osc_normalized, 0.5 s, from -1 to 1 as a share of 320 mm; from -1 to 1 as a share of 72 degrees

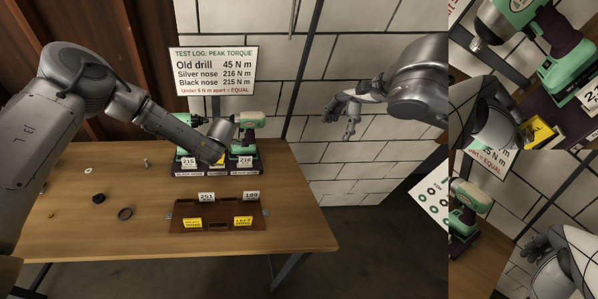R 569 -357 1242, 0 1 -100, 100 0 0, 82, tips 11 2 134, 25 100 136, 7 100 136, -11 100 131. L 696 1 1030, 5 16 -99, -100 1 -5, 0, tips 17 -41 133, 18 -58 135, 7 -49 67, -11 -46 60. Base. Camera 141 -6 1536, 76 -3 -65, -4 -100 0

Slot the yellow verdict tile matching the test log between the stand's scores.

[0.000, 0.000, 0.000, 0.000, 0.000, 0.000, -0.57, 0.000, 0.000, 0.000, 0.000, 0.000, 0.000, 0.000, 0.000, 0.000, 0.000, 0.000, 0.000, -0.007, 0.000, -0.019, 0.000, -0.014, 0.009, 1.00, 0.000, 0.000, 0.000, 0.000, 0.000, 0.000, 0.000, 0.000, 0.000, 0.000, 0.000, 0.000, 0.000, 0.000, 0.000]
